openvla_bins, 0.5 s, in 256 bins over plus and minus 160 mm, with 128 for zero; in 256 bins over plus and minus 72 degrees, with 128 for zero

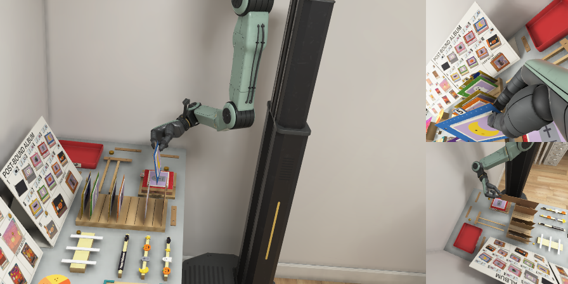R -210 21 1863, -7 63 -77, -97 14 20, 0, tips 19 49 148, 22 65 150, 8 52 77, -13 50 69. Base. Camera 1071, 12 -88 -46

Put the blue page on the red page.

115 123 170 137 152 81 0 128 128 128 128 128 128 128 129 127 128 129 128 128 128 128
